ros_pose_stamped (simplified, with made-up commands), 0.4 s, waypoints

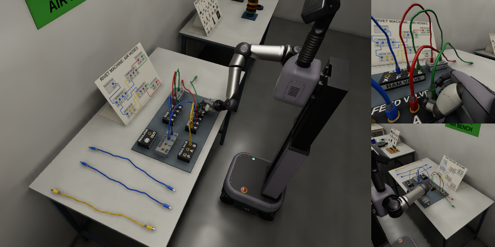R 483 154 59, 54 52 -66, 71 -70 3, 1, tips 18 29 89, 16 48 92, 5 38 53, -8 37 47. Base. Camera 183 1124 1118, 23 -61 -76, -92 -40 4
pose: {position: {x: 0.4829, y: 0.1545, z: 0.0586}, orientation: {x: -0.839, y: -0.357, z: -0.384, w: 0.144}}
gripper: {position: 0.0014}
thumb: {thumb_x: 0.0183, thumb_y: 0.0291, thumb_z: 0.0894}
index: {index_x: 0.0157, index_y: 0.0480, index_z: 0.0916}
middle: {middle_x: 0.0053, middle_y: 0.0382, middle_z: 0.0529}
ring: {ring_x: -0.0083, ring_y: 0.0368, ring_z: 0.0470}
base: {forward: 0.0000, left: 0.0000, turn_left: 0.000}

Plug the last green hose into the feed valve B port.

pose: {position: {x: 0.4802, y: 0.1555, z: 0.0606}, orientation: {x: -0.854, y: -0.325, z: -0.385, w: 0.130}}
gripper: {position: 0.0065}
thumb: {thumb_x: 0.0184, thumb_y: 0.0251, thumb_z: 0.0899}
index: {index_x: 0.0153, index_y: 0.0511, index_z: 0.0919}
middle: {middle_x: 0.0054, middle_y: 0.0382, middle_z: 0.0522}
ring: {ring_x: -0.0083, ring_y: 0.0367, ring_z: 0.0471}
base: {forward: -0.0002, left: -0.0002, turn_left: 0.000}
